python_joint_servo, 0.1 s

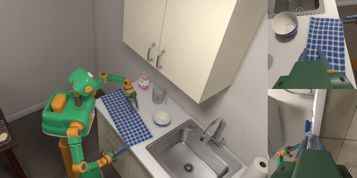R joints 22 45 -80 86 -126 -39 -102, 390 -44 0, 70 72 -1, 0 -1 -100, 30. L joints 61 80 -54 99 102 -69 -29, 412 272 117, 38 -38 -84, -70 -71 0, 36. Torso joints 852. Camera 493 -1044 1597, -6 72 -69, 99 14 7
right.servo_j([0.377, 0.787, -1.392, 1.501, -2.207, -0.686, -1.789])
right.gripper.move(0.030)
left.servo_j([1.057, 1.397, -0.935, 1.728, 1.774, -1.207, -0.507])
left.gripper.move(0.036)
torso.move(0.852)

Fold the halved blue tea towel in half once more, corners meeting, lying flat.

right.servo_j([0.382, 0.776, -1.391, 1.492, -2.207, -0.681, -1.788])
left.servo_j([1.090, 1.254, -1.005, 1.717, 1.651, -1.081, -0.361])
